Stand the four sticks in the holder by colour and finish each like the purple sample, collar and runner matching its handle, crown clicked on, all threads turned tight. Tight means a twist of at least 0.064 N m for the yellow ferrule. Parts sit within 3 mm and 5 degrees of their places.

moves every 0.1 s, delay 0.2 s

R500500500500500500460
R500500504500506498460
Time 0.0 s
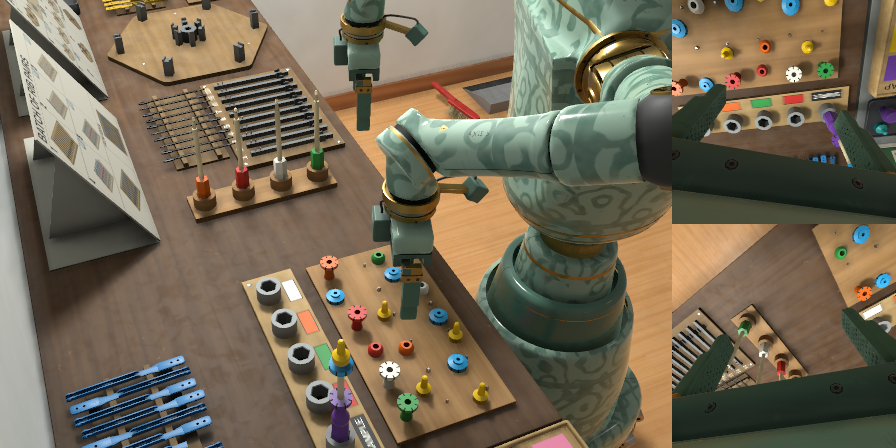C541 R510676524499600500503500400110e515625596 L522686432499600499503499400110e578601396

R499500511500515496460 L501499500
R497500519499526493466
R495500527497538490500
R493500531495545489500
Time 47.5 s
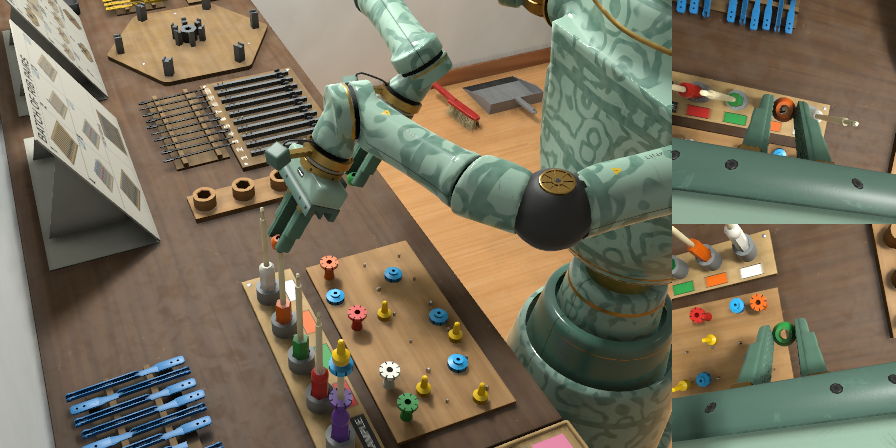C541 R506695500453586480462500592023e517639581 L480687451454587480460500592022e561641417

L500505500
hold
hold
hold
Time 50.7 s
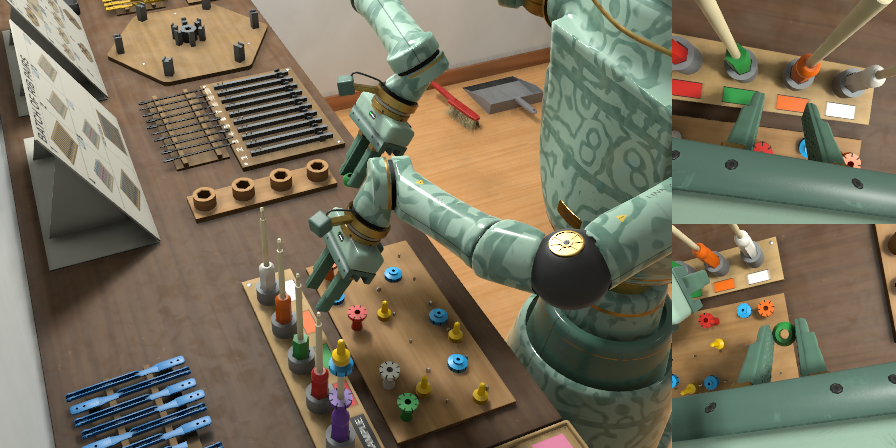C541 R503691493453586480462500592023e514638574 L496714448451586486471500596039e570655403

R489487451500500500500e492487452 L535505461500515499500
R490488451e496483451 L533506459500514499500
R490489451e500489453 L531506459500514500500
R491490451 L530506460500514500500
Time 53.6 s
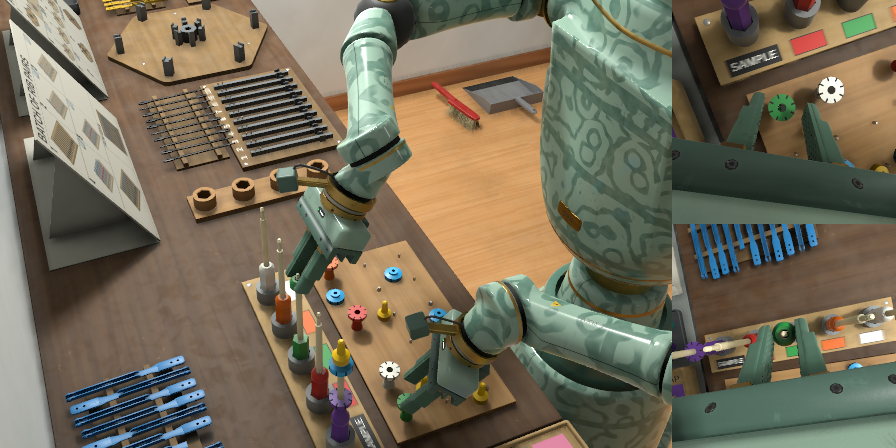C541 R486689435454587481462500592023e518635518 L525720412450586507515500599039e609652368

hold
hold
R500508500
R500517500
R501527500
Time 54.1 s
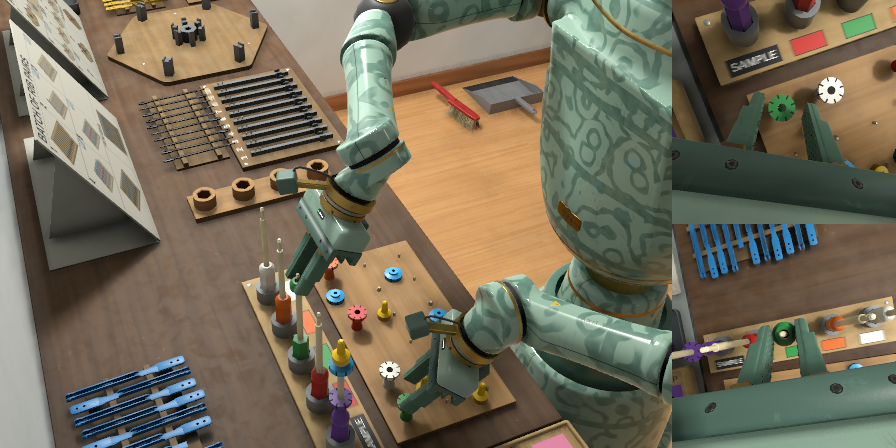C541 R486690436454587481462500592023e518636518 L525720412450586507515500599039e609652368

R501534500
R501536500e504516496
R501535501e504513495
R500527501
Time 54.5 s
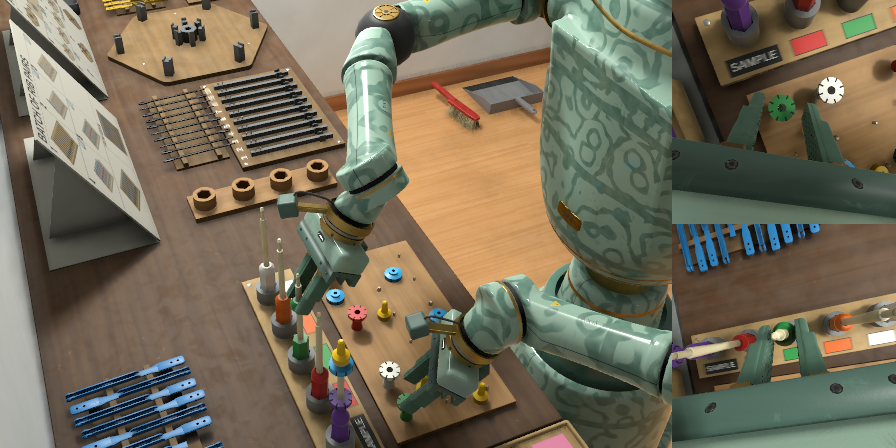C541 R486703435454587481462500592023e520643516 L525720412450586507515500599039e609652368

R501520501
R500512500
R501507500
R500503500
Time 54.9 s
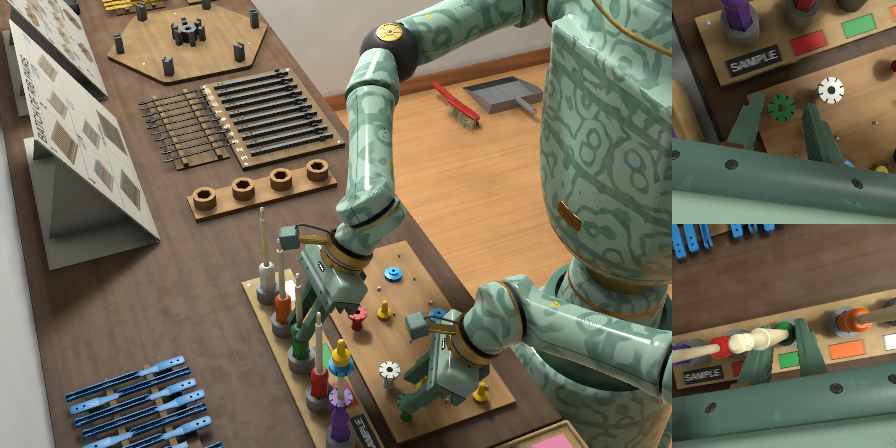C541 R486715436454587481462500592023e521648515 L525720412450586507515500599039e609652368

hold
hold
R501500501500500500516
hold
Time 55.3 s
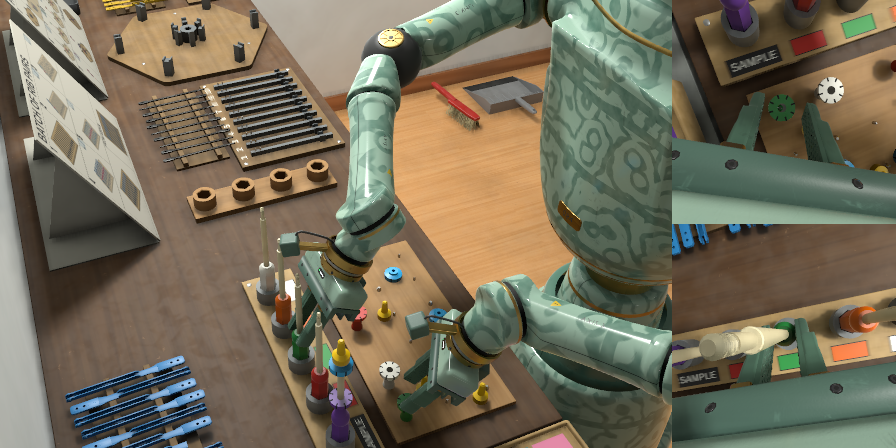C541 R486716435454587481462500592023e522649515 L525720412450586507515500599039e609652368

hold
R500499500
R501499500
R505498502
R510498505
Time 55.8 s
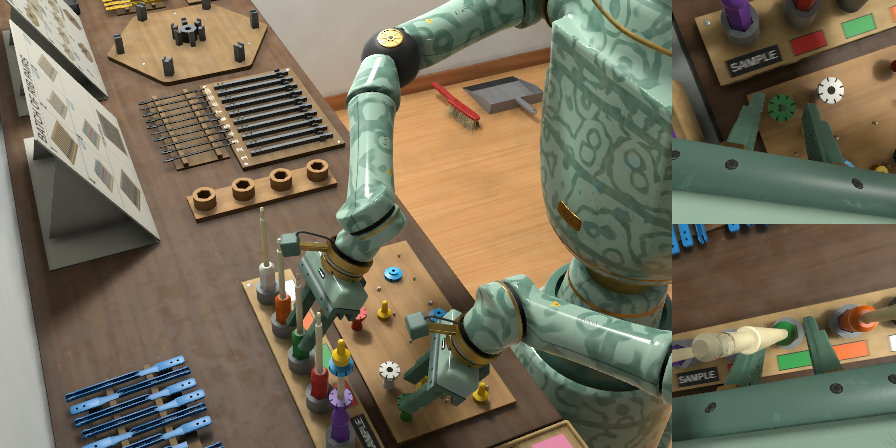C541 R486716436454587481462500592039e522649515 L525720412450586507515500599039e609652368

R515496507e495492506
R518495508e495487505
R517497505500494500500e495489507
R515499500500488500500e495496509
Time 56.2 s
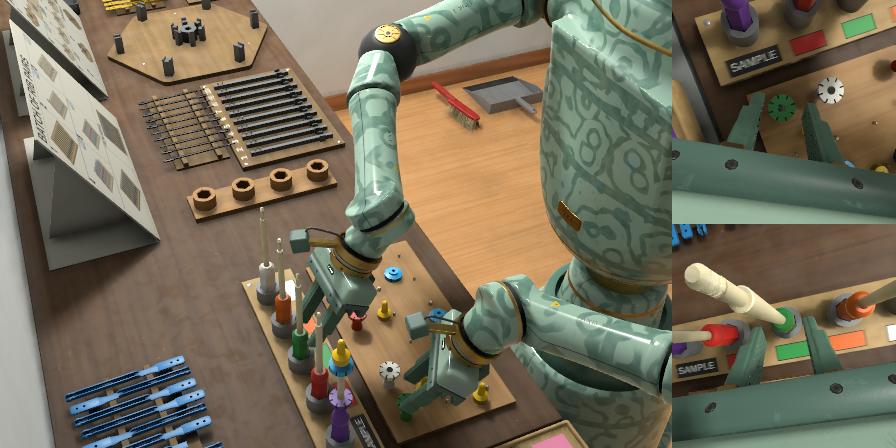C541 R491715438453586481462500592039e519645518 L525720412450586507515500599039e609652368

R514500498501485499500 L500500500500500499500
R514501496501483499500 L500500500
R515501495500482500500
R515502494499482500500
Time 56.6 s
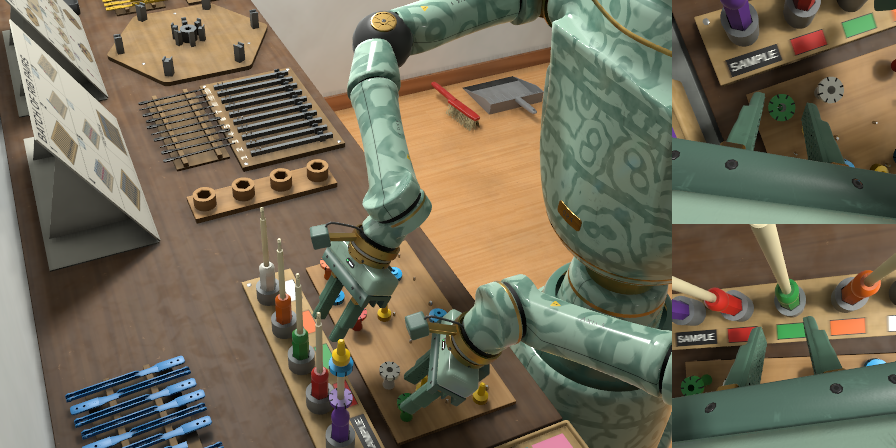C541 R498715437458587473445499584039e518644521 L525720412450587507515500599039e609652368

R515503493500482500500
R514503494500483500500
R515503494500483499500
R515503493500483499500
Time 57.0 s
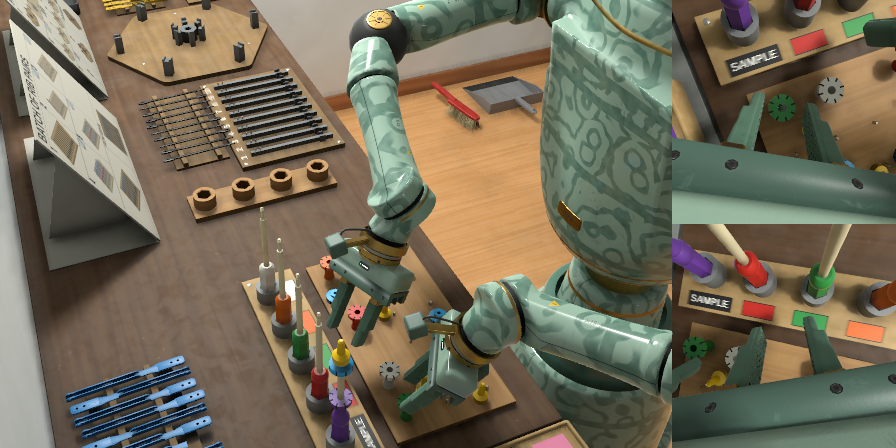C541 R504716435466587463424499565039e517646524 L525720412450587507515500599039e609652368

R514503493499483500500
R514503493499482500500
R514503493500482500500
R514503493500483500500
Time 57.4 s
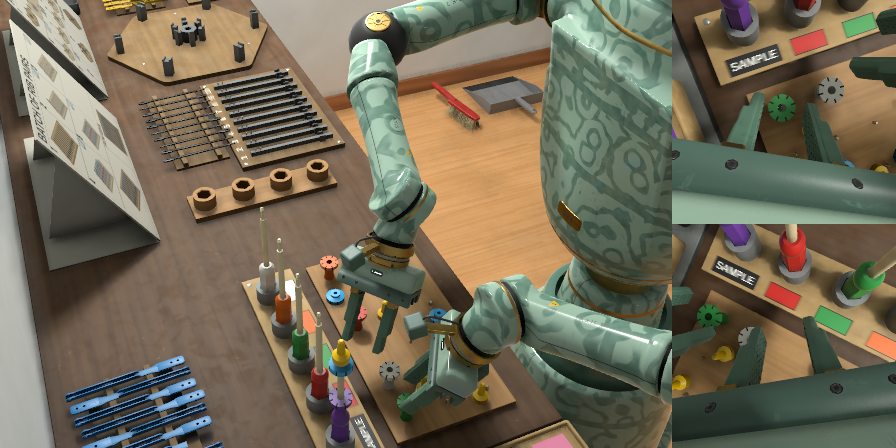C541 R511718432478587455410499543039e517647524 L525720412450587507515500599039e609652368

R514504493500483500500
R513504493500484500500
R510503495500487500500
R507501497500491500500
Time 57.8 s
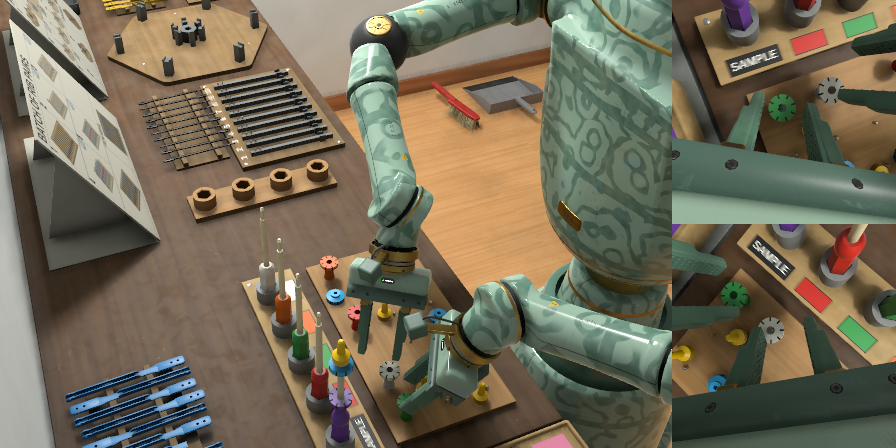C541 R517719428490587451401499517039e518648523 L525720412450587507515500599039e609652368

hold
hold
R501499500
hold
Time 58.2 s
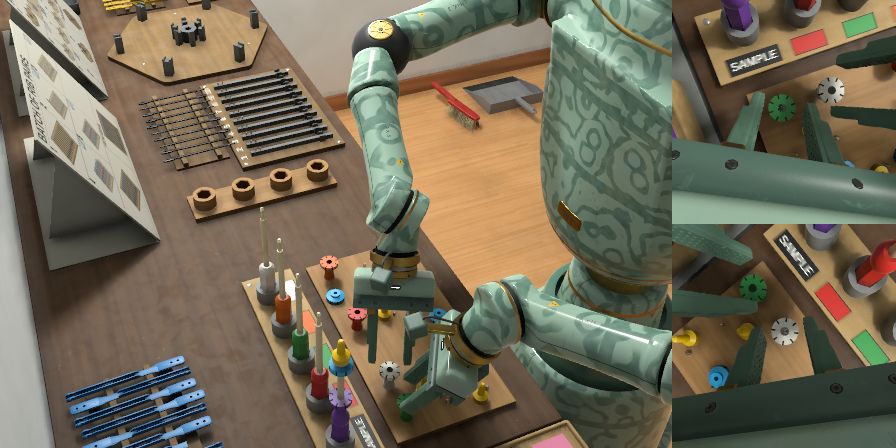C541 R519720427496587451400499506039e518649522 L525720412450587507515500599039e609652368

R500501500 L501500500
R501506500 L501505500
R502511500499499500500 L500511501
R501512500 L500513501
R500511501 L501512500
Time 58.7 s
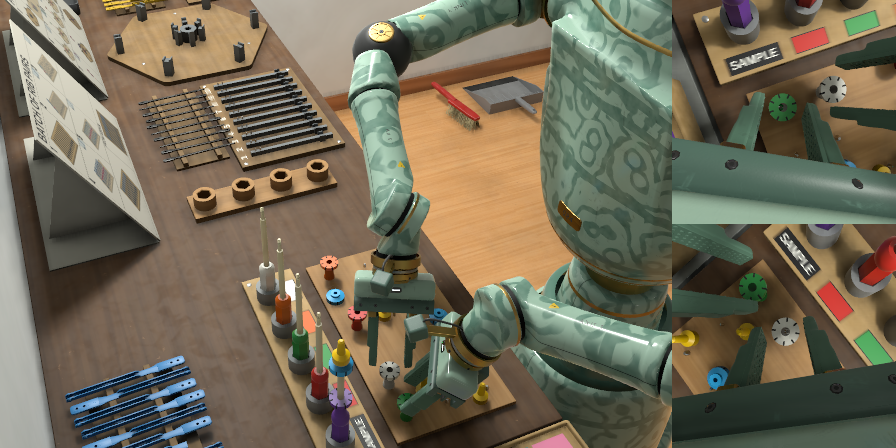C541 R520723427496587450400499506039e519651522 L525723412450587507515500599039e608653369

R500508500 L501508499
R500505500 L500504500
hold
hold
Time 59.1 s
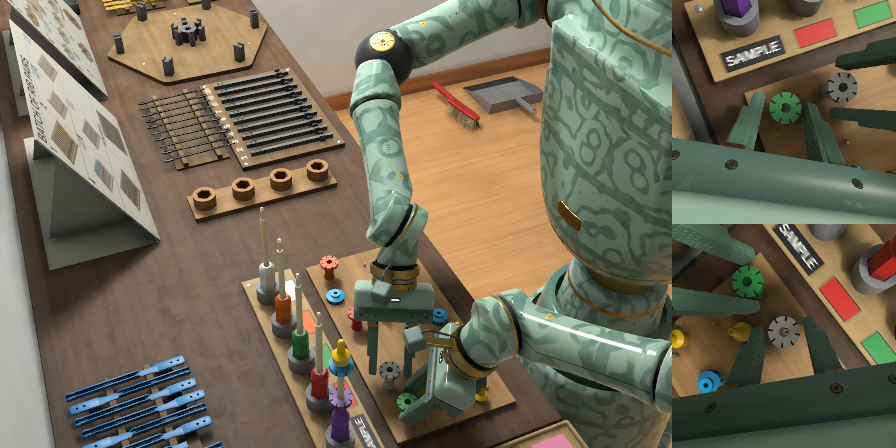C541 R519727427496587450400499506039e519653522 L525727412451587507515500599039e608655370

hold
R500499500500500500461 L501500500500500501461
hold
hold
hold
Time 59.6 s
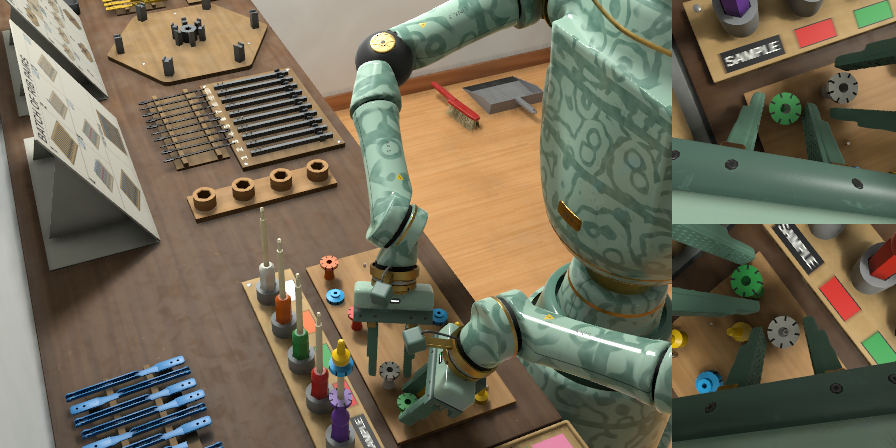C541 R519727427496587450400499506029e519653522 L525727412450586507515500599029e609655369

R501498500
R501495500
R500490501
R500486501
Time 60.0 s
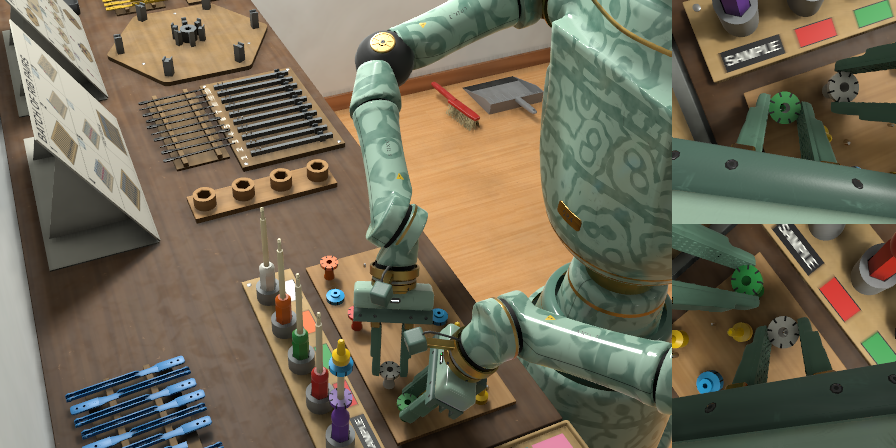C541 R520726427496587450400499505028e519653522 L525727412450586507515500599029e609655369

R498482503500503499500
R493478508501508499500
R488476515501513500500 L500497501
R482473520500516500500 L500494501
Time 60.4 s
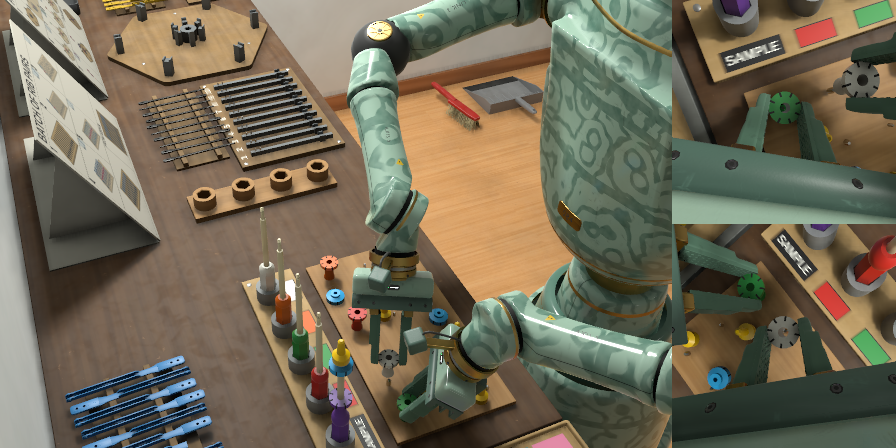C541 R518718428494587451401500512028e517648524 L525727412450586507515500599029e609655369

R479472523500517500500 L501490500
R479473524500517500500 L501486500
R478474525500518500500 L497480503500498499500
R478475526501518500500 L490474509499494499500
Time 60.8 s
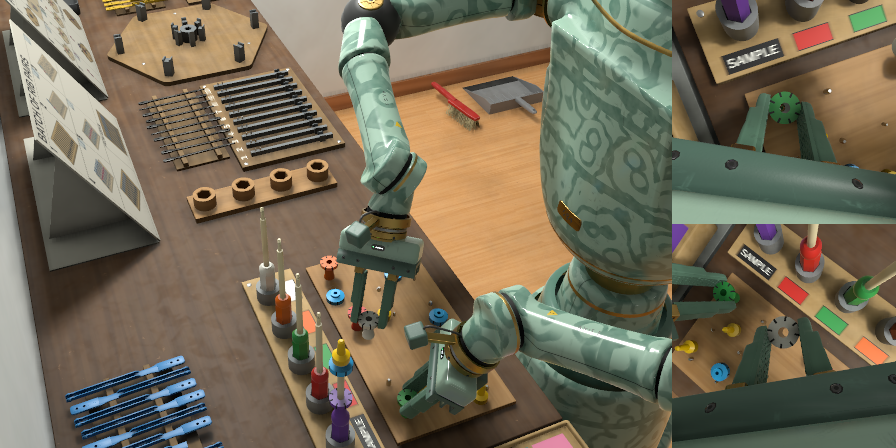C541 R509706438481586453407500537028e513639533 L525723412450586507515500599029e609653369

R478475526501518500500 L483468514499490500500
R477475526501518500500 L478462518500488500500
R477475527500518500500 L475459522500487500500
R478475527500518500500 L473458523500486500500
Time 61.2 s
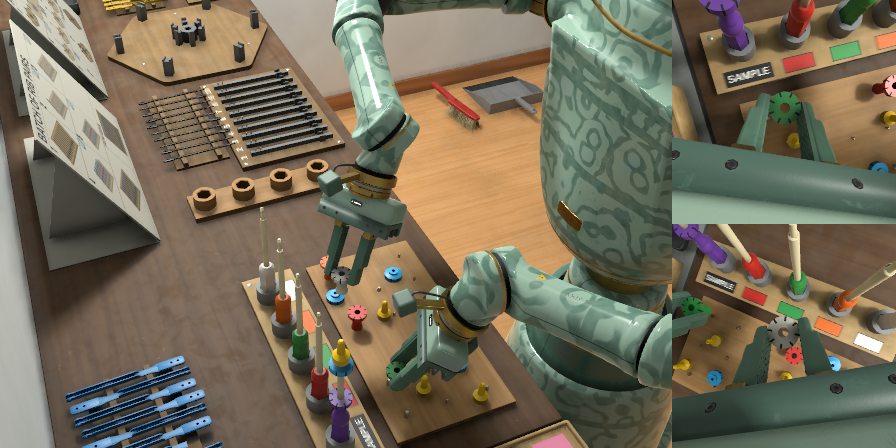C541 R499695450469586460421500561028e511632542 L518709417450586500501500600029e600648371

R478476527501518500500 L473459522500486500500
R477476527501517500500 L473459523500486500500
R477476528500517500500 L473459524499486500500
R478477528500518500500 L473460524499486500500
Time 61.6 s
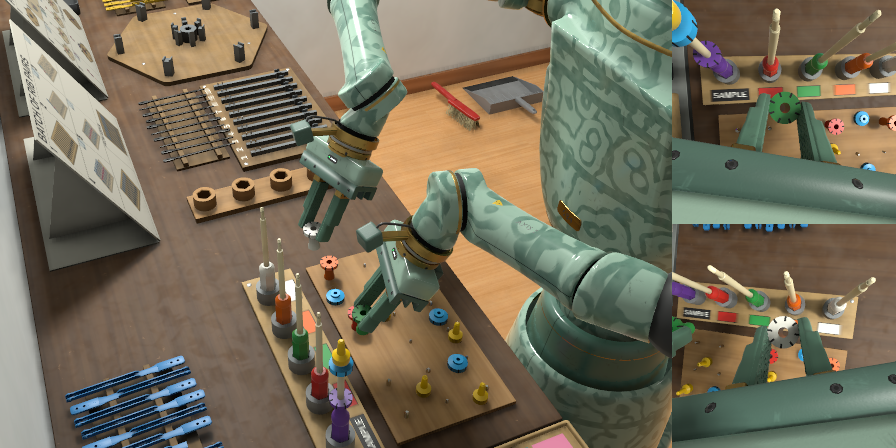C541 R489684462460586470440500580028e511625550 L506691427451586490480500598029e583639381

R482480524501516501500 L476465521500488500500
R487485517501511501500 L483475515500491500500
R492491510500506500500 L490485509500494501500
R497496504500503500500 L496494504
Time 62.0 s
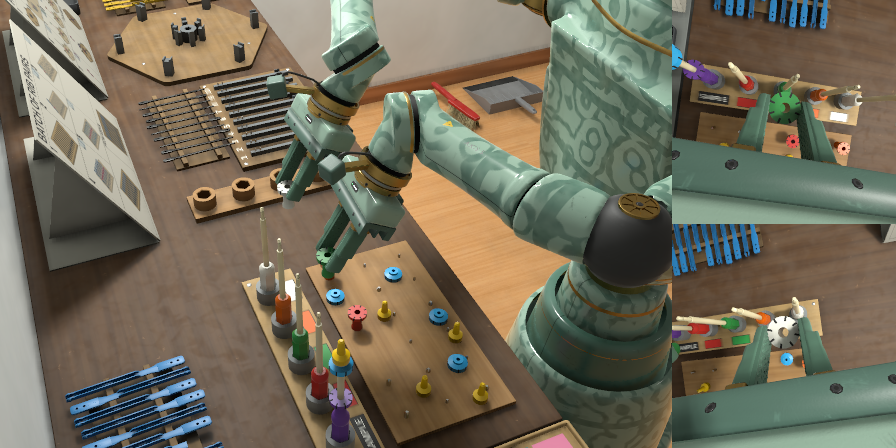C541 R481675472454586480460500591028e512619555 L495676437454587481462500593029e571628395

hold
hold
L501499500
R497500499 L497500499
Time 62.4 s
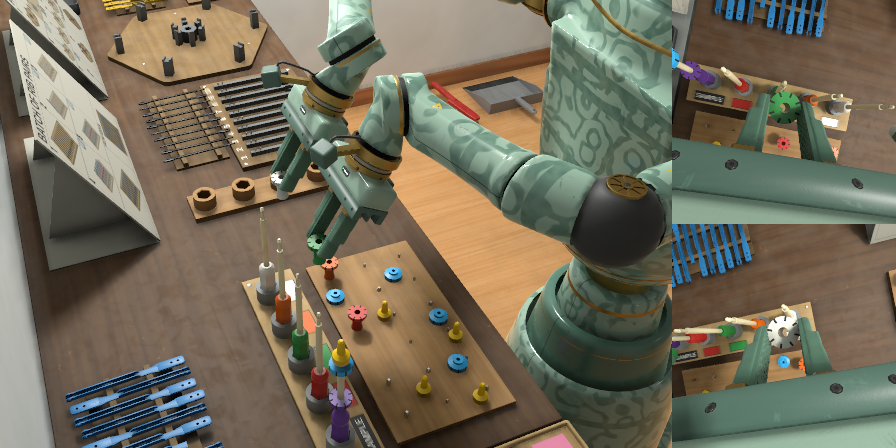C541 R480675473453586481462500593028e512619555 L494675437454586480460500592029e570627397

R490502496 L490502495
R485503494 L486503493
R483503493 L484503493
R488505495 L488505496
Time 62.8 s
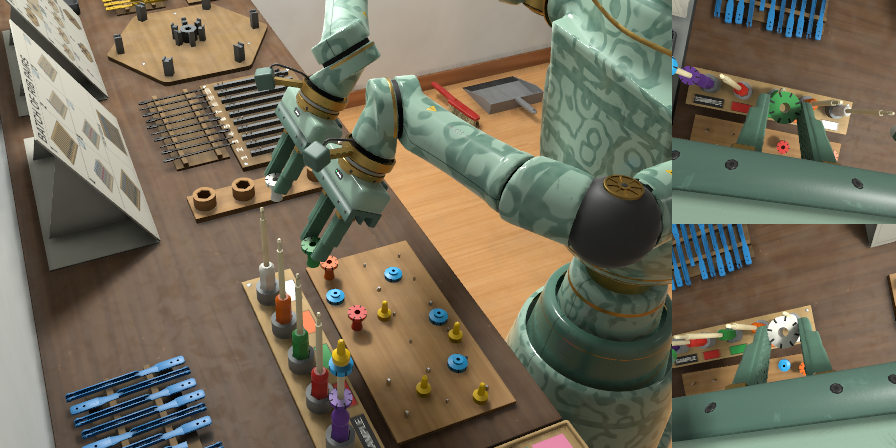C541 R476676472453586481462500593028e512620553 L490675436454587480460500592029e569629398

R495509498 L496509499
R500512500 L500511500e501503499
R501512500 L501512499
R501509500 L501509500
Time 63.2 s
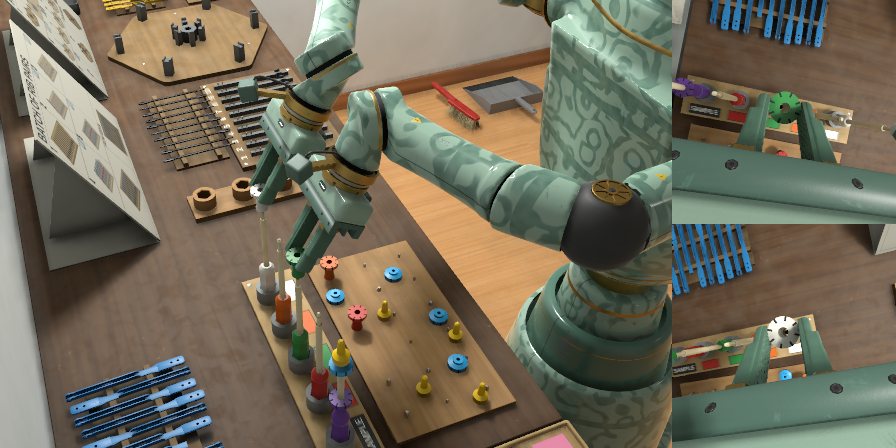C541 R472680470453586481462500593028e511623551 L487679435454586480460500592029e568631399

R501506500 L501507500
R501504500 L500504500
R501505500 L501504500
R500504500 L501504501
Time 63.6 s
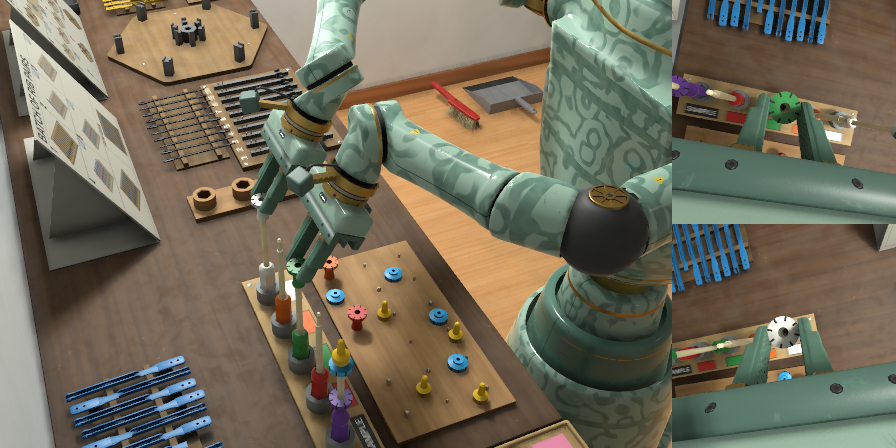C541 R473683470453586481462500592028e511625551 L487683434454586480460500592029e568633399

hold
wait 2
L501500500
L501497500
L500496500
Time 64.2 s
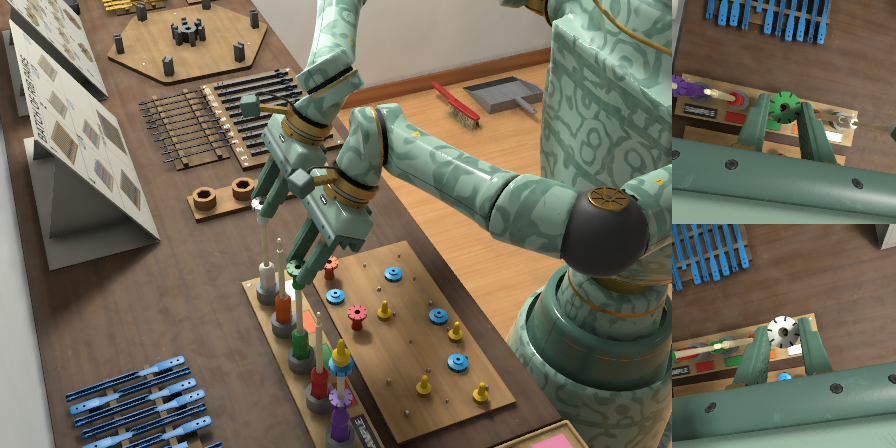C541 R472684470453586481462500593028e511626551 L487683434453586480460500592029e568633399

R501499501 L500497500
L500501500
L500504500
L500504500
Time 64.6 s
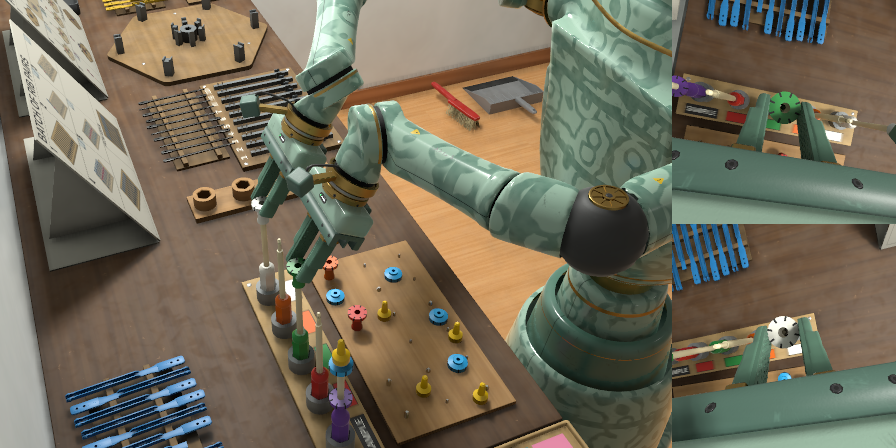C541 R473684470453586481462500593028e511625551 L487683434454586480460500592029e568633399

hold
hold
L501499500
R501501500 L501500500
R501507500 L501507500
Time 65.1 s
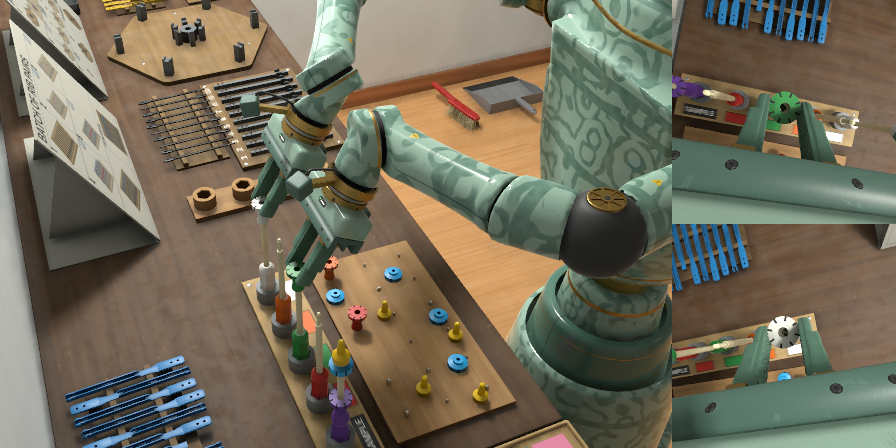C541 R472684470453586481462500593028e511625551 L487684434454586480460500592029e568633399

R500514500 L501515500
R500522500 L500523500
R500529500 L500529500
R500532500 L501532501
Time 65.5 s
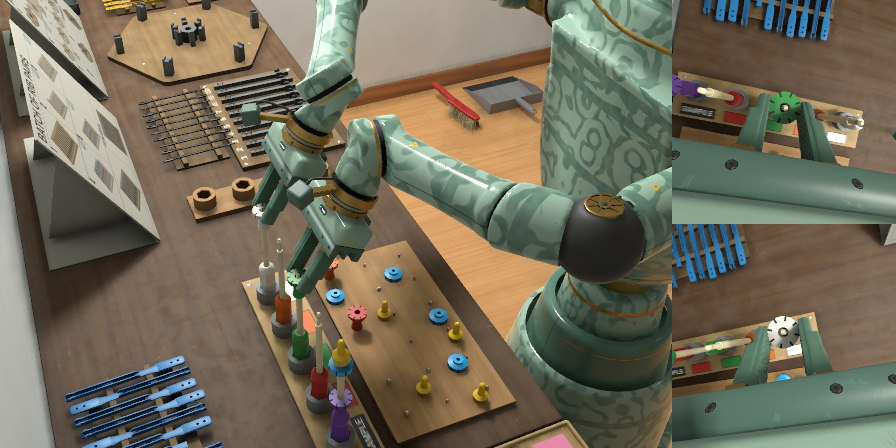C541 R472690470453586481462500593028e511629550 L487690434454586480460500592029e568637400

R501530500 L501530501
R501525501 L501524500
R501518501 L501518500
R501511500e500503498 L501511501
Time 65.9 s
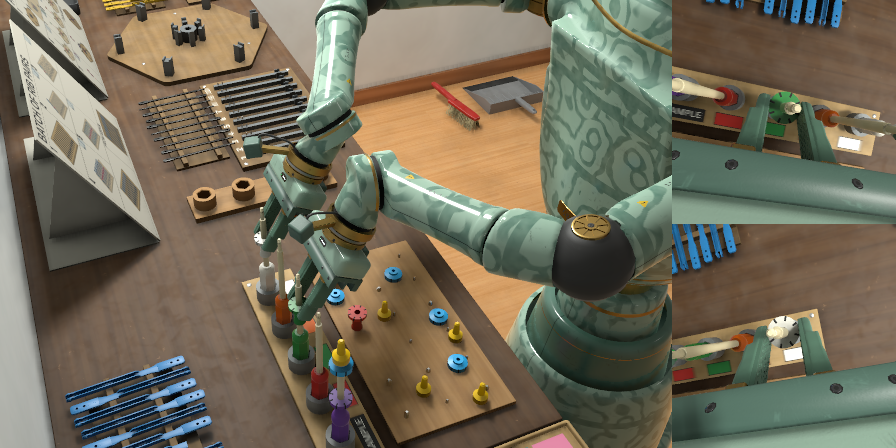C541 R472704470453586481462500593028e511637549 L487704434454586480460500592029e568645401

R501506500 L501506501
hold
hold
hold
